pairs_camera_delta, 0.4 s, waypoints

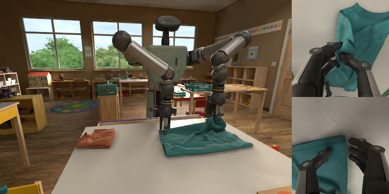R 109 185 807, -1 97 23, 12 -23 97, 39, tips 0 -29 145, 23 28 146, 0 28 146, -23 28 146. L 375 115 775, 0 97 24, 27 23 -94, 0, tips 0 4 143, 23 -2 144, 0 -13 148, -23 -3 144. Base. Camera 1167, 0 -97 -23

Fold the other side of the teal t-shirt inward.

R: position x=+0 y=+4 z=+1 grip=+1 thumb thumb_x=+0 thumb_y=+0 thumb_z=+0 index index_x=+0 index_y=+0 index_z=+0 middle middle_x=+0 middle_y=+0 middle_z=+0 ring ring_x=+0 ring_y=+0 ring_z=+0 | L: position x=+0 y=+0 z=+0 grip=+1 thumb thumb_x=+0 thumb_y=-7 thumb_z=-4 index index_x=+0 index_y=+0 index_z=+0 middle middle_x=+0 middle_y=+11 middle_z=-4 ring ring_x=+0 ring_y=+1 ring_z=-1 | base forward=+0 left=+0 turn_left=+0.0
